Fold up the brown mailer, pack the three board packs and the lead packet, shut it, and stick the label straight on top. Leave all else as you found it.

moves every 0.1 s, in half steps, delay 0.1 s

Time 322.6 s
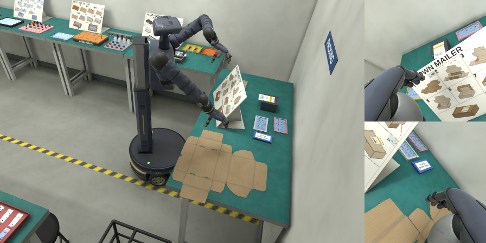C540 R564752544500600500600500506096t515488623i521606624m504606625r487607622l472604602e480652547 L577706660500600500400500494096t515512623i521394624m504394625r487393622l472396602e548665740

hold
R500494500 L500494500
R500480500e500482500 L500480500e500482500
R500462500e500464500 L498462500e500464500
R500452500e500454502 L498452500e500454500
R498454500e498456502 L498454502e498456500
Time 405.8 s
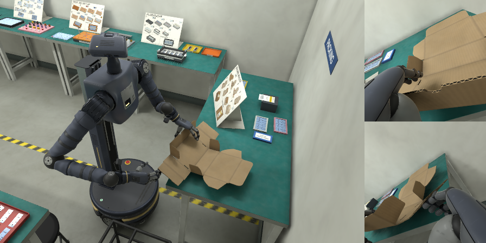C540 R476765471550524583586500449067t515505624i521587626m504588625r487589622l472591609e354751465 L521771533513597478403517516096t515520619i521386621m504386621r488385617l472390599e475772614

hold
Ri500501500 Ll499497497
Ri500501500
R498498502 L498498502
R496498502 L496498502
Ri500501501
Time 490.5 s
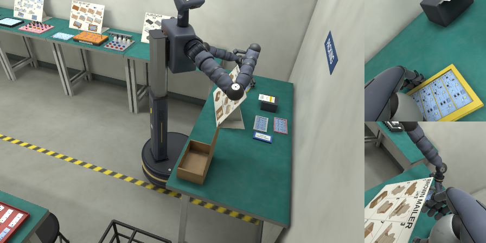C540 R609703626500600500503500600046t515516624i521577626m504577625r487577621l473579609e580686537 L648786716497600494413500549095t515506625i521398625m504395625r487397622l472398603e554716734

Lt500494501i500504501m500503501l500502501
Lt500488502i500506501m500505501
Lt500484502i500507501m500506501
Li500506501r500504500l500502501
Lt500489501i500507502m500507501
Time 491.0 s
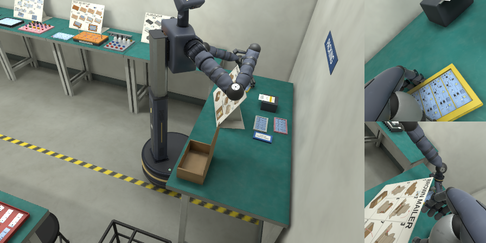C540 R609703626500600500503500600046t515516624i521577626m504577625r487577621l473579609e580686537 L648786716497600494413500549088t515501626i521400625m504396625r487400622l472401605e554716734

Li499509502r500502500l500502501
Lm500507501r500502500
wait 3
Lt500489501r500503501l500501501
hold
hold
L496502504
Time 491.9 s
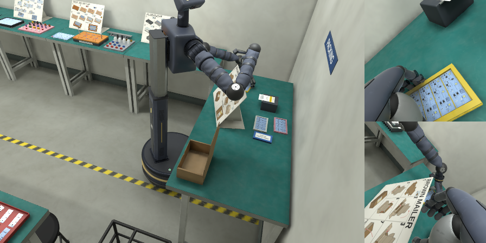C540 R609703626500600500503500600046t515516624i521577626m504577625r487577621l473579609e580686537 L648786716497600494413500549087t515501625i521401626m504398625r487401622l472403606e554716734

L496496504
L496490502
L498484500
Lt500488501i500509501m500502500r501501500
L500494500
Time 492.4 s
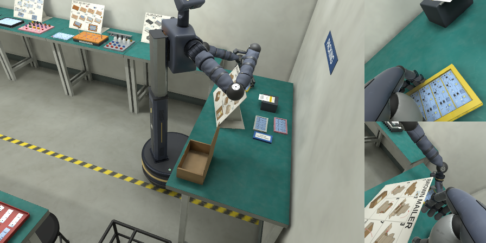C540 R609703627500600500503500600046t515516624i521577626m504577625r487577621l473579609e580686537 L647783716496600495413499549086t515502625i520401626m504400625r487401622l472404607e553716736

hold
L500498500
hold
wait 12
Lt501488501i501508501m500501500r499502500
hold
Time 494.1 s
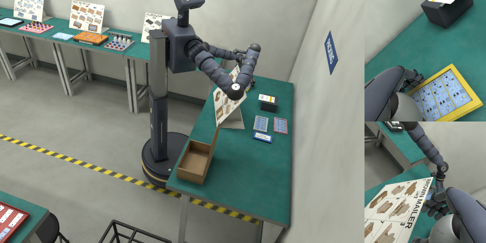C540 R609703626500600500503500600046t515516624i521577626m504577625r487577621l473579609e580686537 L647783716495600495413499549086t515502625i521402626m504400625r488401622l472404607e553716736

L500496500
L500476500
L496452502
L478432512500494500500
L458422522502488500500
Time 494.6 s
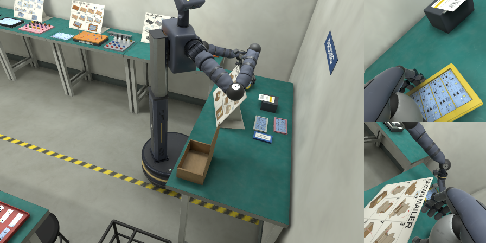C540 R609704626500600500503500600046t515516624i521577626m504577625r487577621l473579609e580686537 L647776716496600495413499549086t516501625i521401625m504400625r487401622l472404607e552716739

L446416527502486502500e447498575
L446414527502486502500e453488568
L448416525502486502500e457484558
L450416523502486502500
L450414525502486502500t499488501i499509502
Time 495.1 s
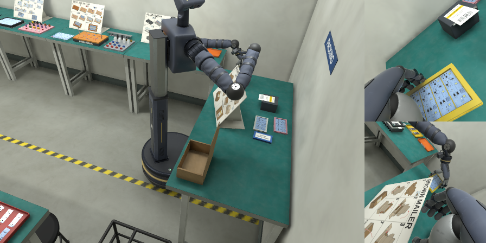C540 R609703627500600500503500600046t515516624i521577626m504577625r487577621l473579609e580685537 L632753723496600497407497536086t516501625i521401625m504400625r487401622l472404607e538715757

L448414527502486502500
L448414527502486502500
L450414527502486502500
L450414525502486504500
L450414525502486504500
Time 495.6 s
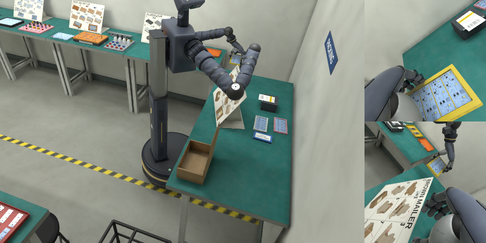C540 R609703627500600500503500600046t515516624i521577626m504577625r487577621l473579609e580685537 L617728731495600499403496522086t515501625i521402626m504400625r487401622l472404607e528707770

L450412525502486502500
L448414527502486504500
L448412527502486504500
L452418524502488502500
L472450514502492502500
